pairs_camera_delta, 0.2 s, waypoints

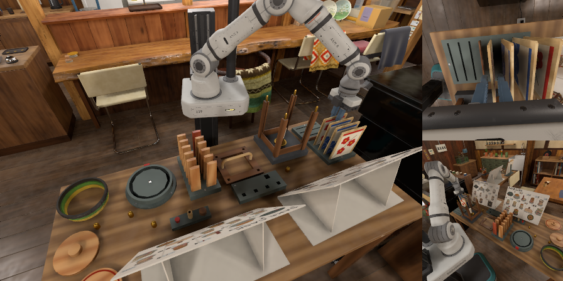R 535 -95 896, 3 74 67, 34 62 -70, 16. Base. Camera 693, -2 -74 -67

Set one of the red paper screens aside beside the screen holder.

position x=+0 y=-1 z=-1 rotation rx=+0.0 ry=+0.0 rz=+0.0 grip=-16 | base forward=+0 left=+0 turn_left=+0.0
